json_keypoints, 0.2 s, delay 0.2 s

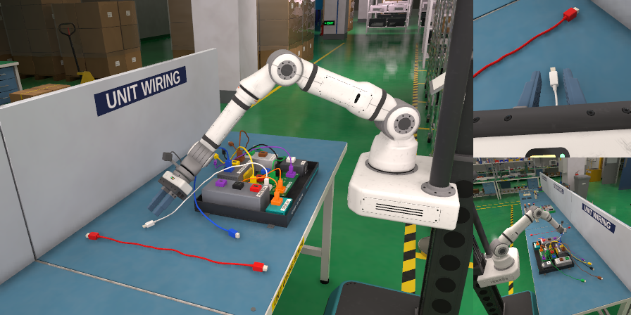R 704 441 50, 39 71 -59, 87 -48 0, 30. Base. Camera 25 1320 636, 38 -85 -37, -92 -40 -4
{"arm": {"points": [656.9, 356.3, 121.1, 681.9, 453.2, 50.3, 725.8, 428.9, 50.3]}, "base": [0.0, 0.0, 0.000]}

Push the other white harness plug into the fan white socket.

{"arm": {"points": [668.6, 368.4, 90.5, 691.0, 463.5, 17.1, 732.3, 442.5, 17.1]}}
